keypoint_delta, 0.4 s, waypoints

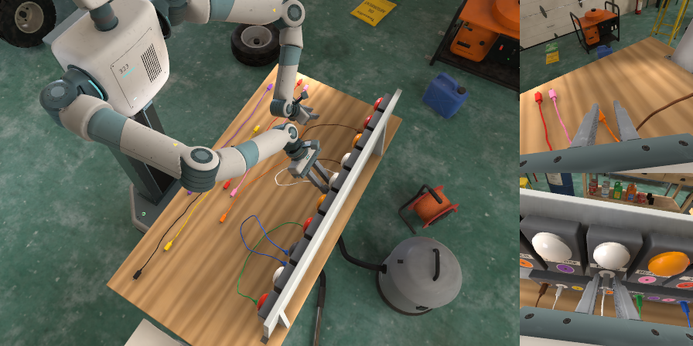R 213 1237 589, 59 71 -37, -53 0 -85, 28. L 209 1392 1016, 58 71 41, 58 0 -82, 32. Base. Camera 1446, -2 89 46, 100 2 0

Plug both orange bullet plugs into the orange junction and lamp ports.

R435481529494499485487499490 L499501493483498540464499522 B500500500
